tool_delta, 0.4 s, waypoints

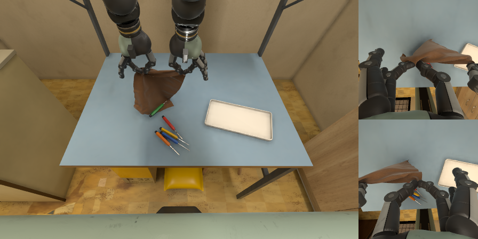R 15 366 461, -3 98 21, 100 3 -3, 0, tips 0 -9 146, 23 78 145, 0 5 146, -23 78 145. L -122 367 467, 5 99 15, 100 -4 -4, 0, tips 0 3 144, 23 -77 145, 0 -13 145, -23 -77 145. Base. Camera 577, 0 82 57, 100 0 0

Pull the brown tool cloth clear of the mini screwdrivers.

R510499471500501500500t500529482i500500500m500462472r500501500 L508501472501503500500t500476485i500500500m500535479r500500500 B500500500
